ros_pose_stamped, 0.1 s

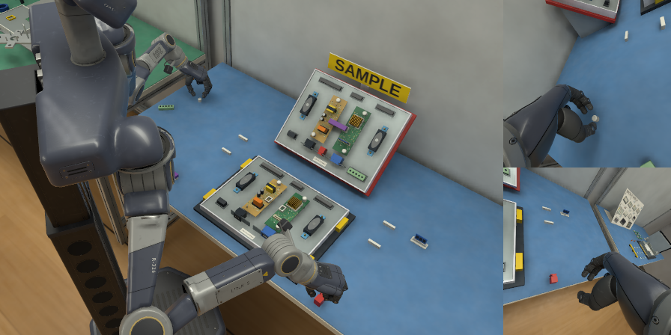R 417 -403 953, 0 0 -100, 98 -21 0, 28, tips 15 25 124, 24 68 125, 6 69 125, -10 41 66, -21 39 59. L 376 586 839, 0 0 -100, -93 37 0, 24, tips 15 -27 124, 24 -67 125, 6 -67 125, -10 -40 67, -21 -40 59. Base. Camera 61 -861 1978, 24 64 -73, 94 -34 1
right_pose: {position: {x: 0.4167, y: -0.4027, z: 0.9532}, orientation: {x: 0.779, y: 0.628, z: -0.002, w: 0.001}}
right_gripper: {position: 0.0283}
right_thumb: {thumb_x: 0.0147, thumb_y: 0.0251, thumb_z: 0.1242}
right_index: {index_x: 0.0237, index_y: 0.0683, index_z: 0.1251}
right_middle: {middle_x: 0.0058, middle_y: 0.0685, middle_z: 0.1251}
right_ring: {ring_x: -0.0096, ring_y: 0.0407, ring_z: 0.0656}
right_little: {little_x: -0.0214, little_y: 0.0393, little_z: 0.0594}
left_pose: {position: {x: 0.3762, y: 0.5863, z: 0.8390}, orientation: {x: -0.560, y: 0.829, z: -0.001, w: 0.000}}
left_gripper: {position: 0.0244}
left_thumb: {thumb_x: 0.0150, thumb_y: -0.0273, thumb_z: 0.1239}
left_index: {index_x: 0.0242, index_y: -0.0669, index_z: 0.1251}
left_middle: {middle_x: 0.0061, middle_y: -0.0666, middle_z: 0.1255}
left_ring: {ring_x: -0.0098, ring_y: -0.0402, ring_z: 0.0665}
left_little: {little_x: -0.0215, little_y: -0.0396, little_z: 0.0590}
base: {forward: 0.0000, left: 0.0000, turn_left: 0.000}

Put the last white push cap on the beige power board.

right_pose: {position: {x: 0.4166, y: -0.4028, z: 0.9532}, orientation: {x: 0.779, y: 0.628, z: -0.002, w: 0.001}}
right_gripper: {position: 0.0285}
right_thumb: {thumb_x: 0.0148, thumb_y: 0.0248, thumb_z: 0.1242}
right_middle: {middle_x: 0.0058, middle_y: 0.0686, middle_z: 0.1251}
right_ring: {ring_x: -0.0096, ring_y: 0.0408, ring_z: 0.0652}
right_little: {little_x: -0.0209, little_y: 0.0394, little_z: 0.0590}
left_pose: {position: {x: 0.3763, y: 0.5847, z: 0.8394}, orientation: {x: -0.560, y: 0.829, z: -0.001, w: 0.000}}
left_gripper: {position: 0.0246}
left_thumb: {thumb_x: 0.0151, thumb_y: -0.0265, thumb_z: 0.1239}
left_index: {index_x: 0.0239, index_y: -0.0676, index_z: 0.1251}
left_middle: {middle_x: 0.0066, middle_y: -0.0672, middle_z: 0.1248}
left_ring: {ring_x: -0.0099, ring_y: -0.0395, ring_z: 0.0660}
left_little: {little_x: -0.0213, little_y: -0.0395, little_z: 0.0587}
base: {forward: 0.0001, left: 0.0002, turn_left: -0.001}
